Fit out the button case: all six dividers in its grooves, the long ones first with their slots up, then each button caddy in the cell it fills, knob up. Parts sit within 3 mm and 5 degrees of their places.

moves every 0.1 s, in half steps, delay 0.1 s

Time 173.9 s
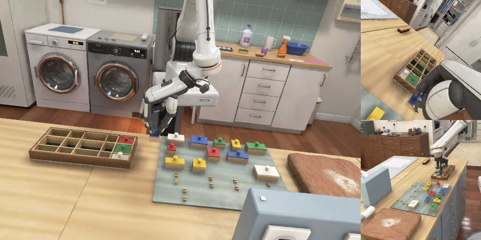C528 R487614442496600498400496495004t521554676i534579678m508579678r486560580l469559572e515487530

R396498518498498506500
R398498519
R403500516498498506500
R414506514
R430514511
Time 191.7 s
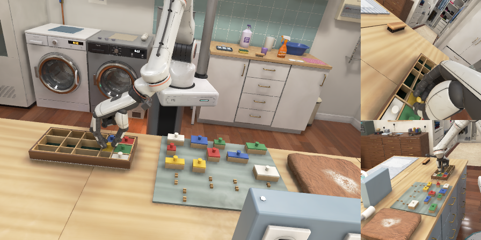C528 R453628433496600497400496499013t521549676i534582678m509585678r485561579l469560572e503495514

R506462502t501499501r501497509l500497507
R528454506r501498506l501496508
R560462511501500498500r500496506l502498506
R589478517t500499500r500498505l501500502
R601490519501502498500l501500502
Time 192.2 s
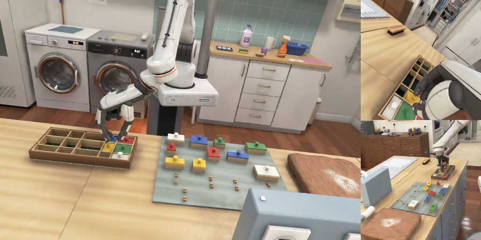C528 R465620435496600497400496499016t521548677i534585678m509585678r486556589l469556582e509491521

R606498519501502496500l500500502
R608500519r500501502
R605500520504500495500r500501502l501499502
R606500519l501499501
R598502516502500494500
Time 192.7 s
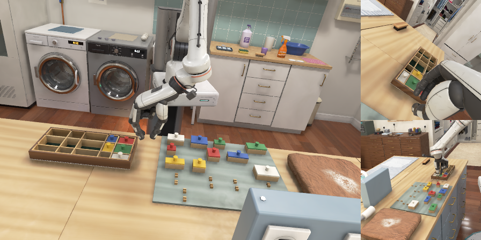C528 R491619440497600498400498500016t521547676i534585678m509585678r486557593l470556584e518489525

R586506516502502494500r499500501
R563514514
R542524508
R520522505
R508510503
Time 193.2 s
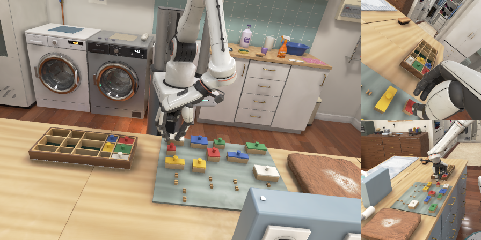C528 R509624443499600499400499501016t521547676i534585678m509585678r486557594l470555584e523490523

hold
hold
hold
R497504501
R496512501
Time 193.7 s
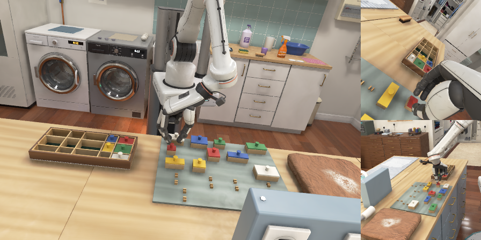C528 R509624443500600499400500501016t521547676i534585678m509585678r486557594l470555584e523491522

R496518501
R497520501
R499518502
R499512502
R499506502
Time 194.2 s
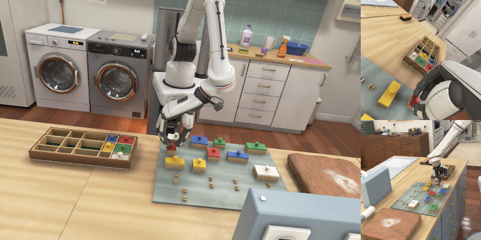C528 R509629443500600499400500501016t521547676i534585678m509585678r486557594l470555584e524492519

hold
hold
hold
R499502502
R499504502
R499498502i500501500
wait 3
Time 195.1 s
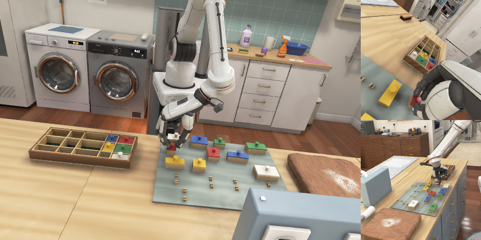C528 R509629443500600499400500501016t521547676i534585678m509585678r486557594l470555584e524492519

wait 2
Rt500501500i500499500m500499500
Rt500505500i500495500m500495500
hold
Rt500504500i500495500m500495500
Rt500499500i500495500m500499500
Rt500499500i500495500
Ri499494500
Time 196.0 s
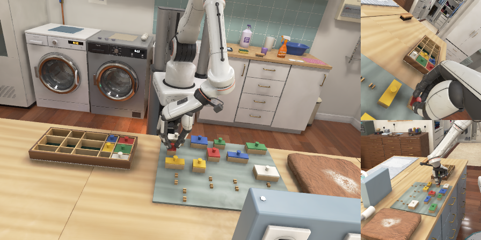C528 R509629443500600499400500501009t521550677i534578678m509581678r486557594l470555584e524492519

Rt501508498i499499499m500497499r500501499
Rt501514496i498497498m500494498r500500496l501501496
Ri499498498
Rt501512496i499495498m499494497r500500496l501501496
R499484502r500500496l501501496
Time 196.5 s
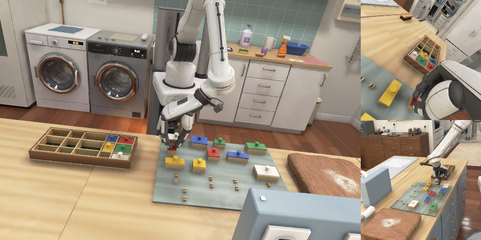C528 R509629443500600499400500501005t522553676i534578678m509580678r486557590l470556581e524492519

R497464501r500501496
R489442496i498494498m500494497r500501496l500501497
R474428491t500511497m500493497r500501496l500501497
R445442481t500513496i498493498r500501496l500501497
R415468472499502502500t501515495i499492497m500492496r500501496l500501497
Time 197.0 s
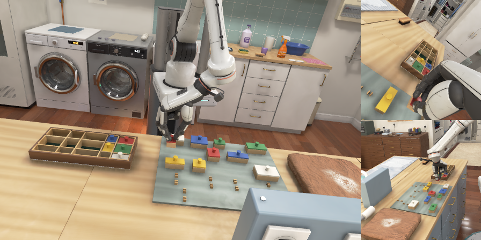C528 R503615441500600499400500501005t522553676i533578678m509580678r486558583l469558575e520488526

R398490464501502504500t501516495l500501497
R396498463500502506500r499502498
R396500463498502506500
R396500465497502508500
R398500466497504508500i498494498m499491496r500502499
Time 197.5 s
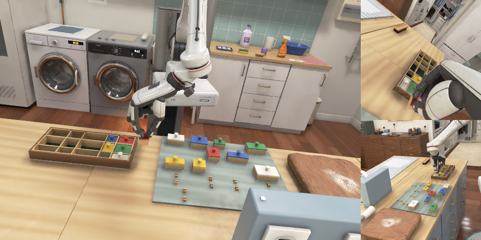C528 R478614431498600499400498502004t522553676i534577678m509580678r486560580l469559572e512491519

R402500465
R413506469498502506500
R428514476
R455524484496500505500
R477530492
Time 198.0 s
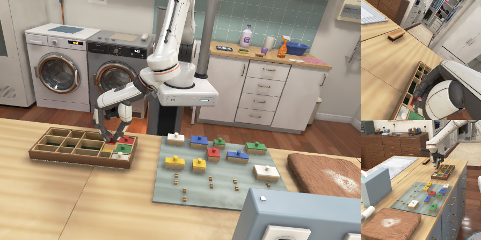C528 R454617422494600498400494504004t522554676i534578678m509580678r486561579l469559572e505497511

R494522500
R499508502
hold
hold
hold
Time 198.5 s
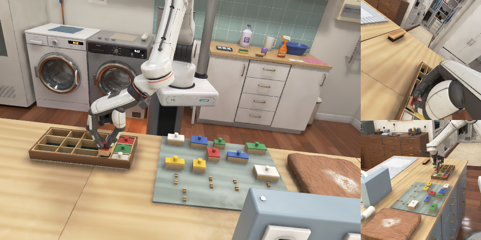C528 R453620421493600497400493505004t522554676i534578678m509580678r486561579l469559572e504498509

R499500502502498501500
R499504502504494501500
R499506502
R501508503500498500500t500514495i498493497
R501508503
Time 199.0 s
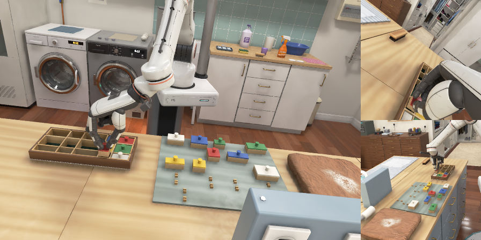C528 R453622421493600499400493501004t522553676i534577678m509580678r486561579l469559572e504499509

R499508502
R499508502
R499508504
R501508504
R501508503
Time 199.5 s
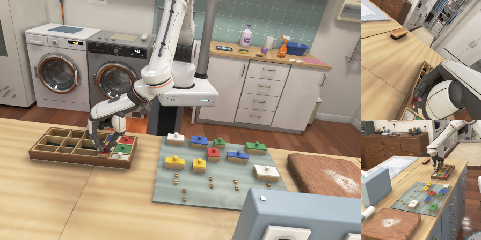C528 R452624421493600499400493501004t521553676i534577677m509580678r486561579l469559572e504500507

R501508503
R499508502
R499508502
R499508502
R501508503
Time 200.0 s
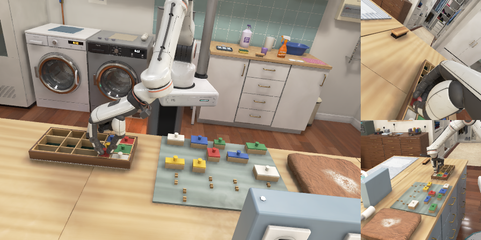C528 R452627421493600499400493501004t521553676i534577677m509580678r486561579l469559572e504501506

R501508503
R501508503
R501498503
hold
hold
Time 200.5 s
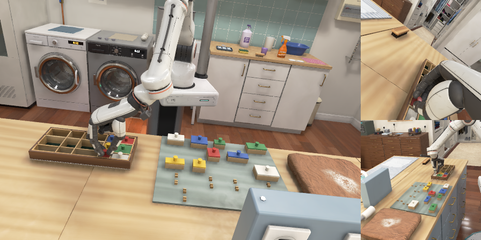C528 R453628421493600499400493501004t521554676i534577677m509580678r486561579l469559572e504501506

R499498502
hold
hold
Rt500511497i499495498m500493497
Rt500504499i500498499m500498499
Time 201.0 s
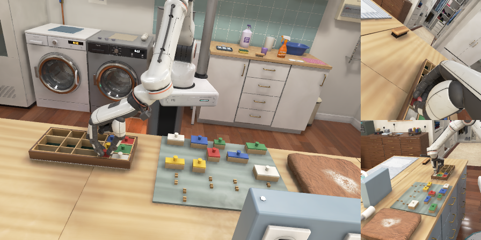C528 R453628421493600499400493501004t521553676i534577677m509580678r486561579l469559572e504501506

Rt500499500i500501500m500501500
Rt500499500i500502500m500501500
Rt500498500i499502500m500502500
Rt500498500i500502500m500502500
Rt500497500i500503500m500503500
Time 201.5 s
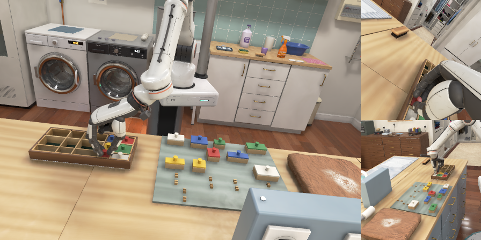C528 R452628421493600499400493501009t521551676i534581678m509583678r486561579l469559572e504501506

Rt500496500
Rt500498500i500503500m500502500r500499502l500499502
Ri500503500r500498506l501498505
R501494503r500498505l500498504
R503476503t500500501r500498509l501498507
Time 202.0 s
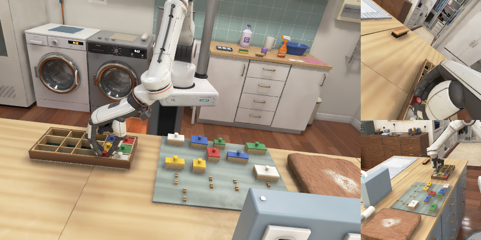C528 R453627421493600499400493501016t521548676i534585678m509586678r486559585l469557577e504501506

R511458506t500499501l500500505
R540458512501500498500r500499507
R571470521r500500503l501500502
R591482524r500500503l501500502
R600492529501500498500
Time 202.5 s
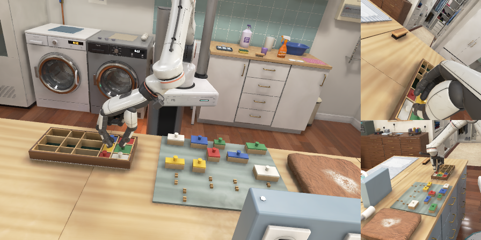C528 R466619425493600499400493501017t521547677i534585678m509586678r486557593l470557582e510495513

R602500530l500499502
R603500528
R603500528501500496500
R602500530
R601500527
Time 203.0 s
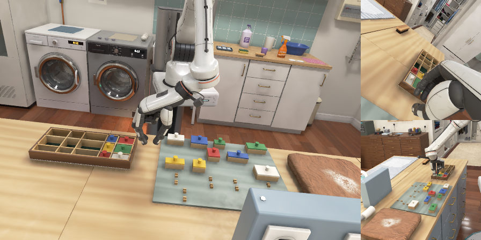C528 R494619433494600498400494502017t521547677i534585678m509586678r486557594l469556584e519492518

R603500528501500496500
R603500528502500494500
R603500528
R603500528
R601500527501500496500
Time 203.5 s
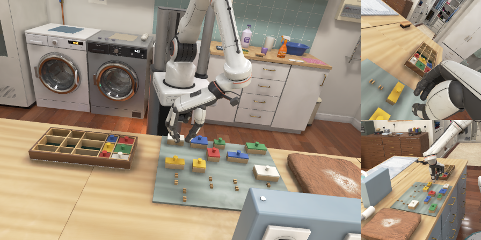C528 R525619441495600499400495501017t521547677i534585678m509586678r486557594l469556584e529492521

R603500528
R601500527500498494500
R603500528
R600498529501500496500
R601500527
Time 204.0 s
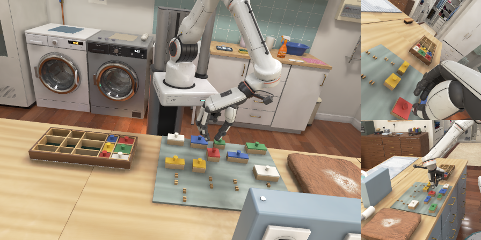C528 R553619449497600498400497501017t521547677i534585678m509586678r486557594l469556584e539494523

R601500527501500496500
R601500527502500494500
R601500527
R599500527
R597500526499500496500
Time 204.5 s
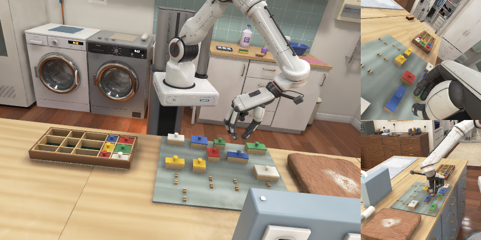C528 R581619457498600499400498501017t521547677i534585678m509586678r486557594l469556584e551500523

R585502524
R569508520
R548518513
R529524508
R511516504
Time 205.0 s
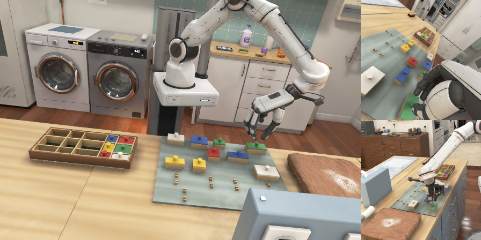C528 R595623461499600499400499502017t521547677i534585678m509586678r486557594l469556584e560506522

hold
R497498501
hold
hold
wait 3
R496498501
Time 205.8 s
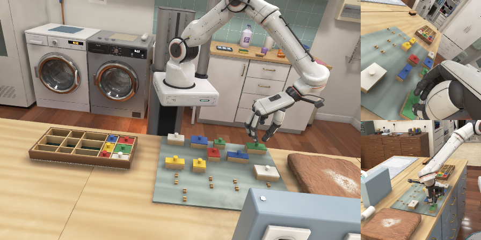C528 R596624461500600499400500501017t521547677i534585678m509586678r486557594l469556584e561506522

hold
hold
hold
R499504504
R499510504
R499518504
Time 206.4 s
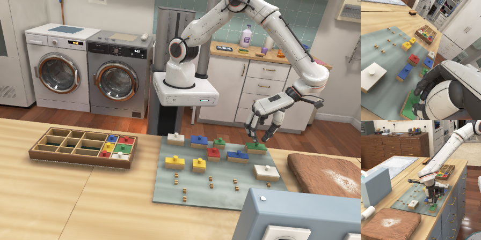C528 R596625461500600499400500501017t521547677i534585678m509586678r486557594l469556584e561506522

R497520501
R497518501
R497514501
R497506501
hold
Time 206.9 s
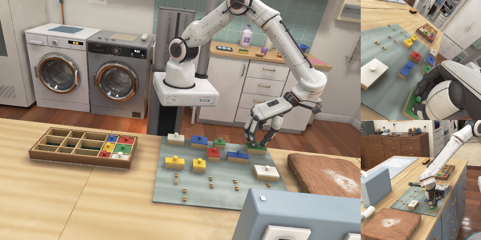C528 R596629461500600499400500501017t521548677i534585678m509586678r486557594l469556584e562508521

Rt501500500
hold
Rt501503500i500499501m500497500
Rt501506500i500496501m500495500
Rm500495500
Rt500506500i500493500m500495500
Rt500506499i500498499m500500499
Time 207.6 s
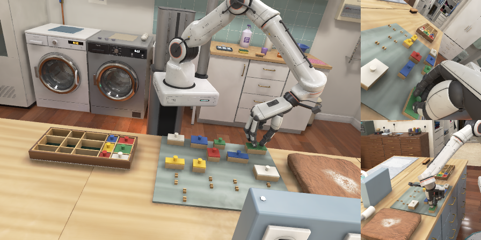C528 R596629461500600499400500501007t521552677i534581679m509581679r486557594l469556584e562508521

Rt500504499i499497499m500498499l501500500
Rt501510496i498495497m500495497r500500497l501500498
Rt502515495i498491497m499491497r500500496l501501496
Rt502517494i498490497m499491496r500500496
Rr500500496l501501496
Ri498490497r500500496l501501497
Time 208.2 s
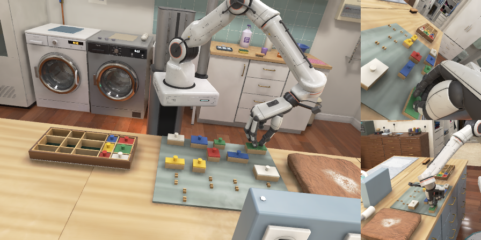C528 R596629461500600499400500501004t521554676i534580678m508579677r486557590l470557580e562508521

Rr500500496l501501497
Rt502517494r500501496l500501497
hold
R497496501r499501496l500501497
R497480501
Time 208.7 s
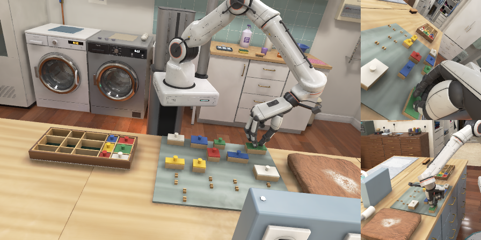C528 R596629461500600499400500501004t521554676i534580678m508579677r486558584l470558576e562508521

R496462501r499501496l500501497
R487440502
R470432500
R439446498m500494497r500502499
R411468494
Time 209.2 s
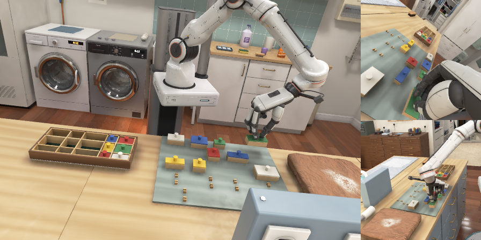C528 R589616460500600499400500501003t521555676i534580679m508579677r486559580l469559572e554500525

R396486493
R394496494
R394500494
R392498493499502502500
R392498493
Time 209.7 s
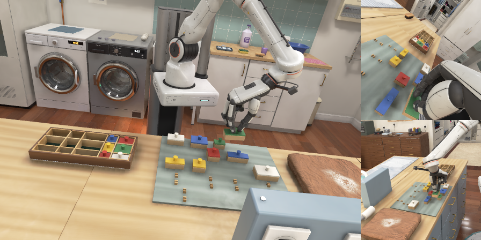C528 R561614458501600499400501501004t521555676i534580679m508579677r486560580l469559572e539491529

R392498493
R394498494499502502500
R394498494
R392500493
R392500493
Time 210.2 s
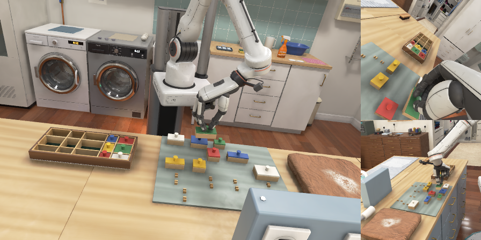C528 R532614455502600499400502502004t521555676i534580679m508579677r486560580l469559572e527487533

R392498493
R395498492499502504500
R395498492
R394500494
R395498492497502503500
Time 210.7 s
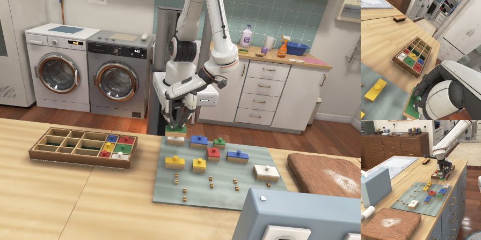C528 R503614453502600499400502503004t521555676i534580679m508579677r486560580l469559572e518485536

R395500492
R396500493
R395498492t501516495i497489496m500494498
R393498492
R395500492499502504500
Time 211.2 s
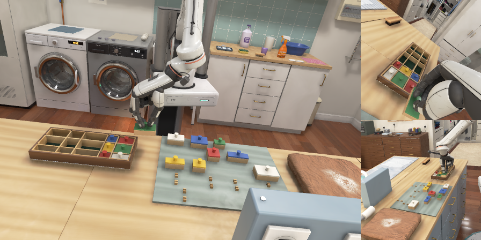C528 R474614450502600498400502503004t521555676i534580678m509579678r486560580l469559572e511485536

R394500494
R396498493
R399498492497502503500
R405502492
R419508495
